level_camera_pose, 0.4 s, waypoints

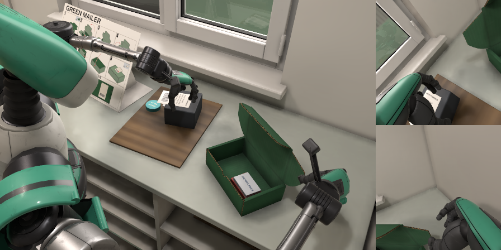R 309 649 554, -16 69 70, 97 0 23, 24, tips 15 19 124, 15 74 126, 6 43 74, -10 40 66, -21 39 59. L -8 707 913, 4 100 2, -78 4 -62, 62, tips 15 -8 124, 23 -85 126, 6 -85 125, -10 -40 66, -22 -39 60. Base. Camera 1618, 1 66 75, 100 -1 0
R577662389484569570597500523024t500500500i500500500m500500500r500500500l500500500 L498677478504600502422504438062t500500500i500500500m500500500r500500500l500500500 B500500500

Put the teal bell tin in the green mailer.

L471681510500600500436500423062i500501500r500500499l501499499
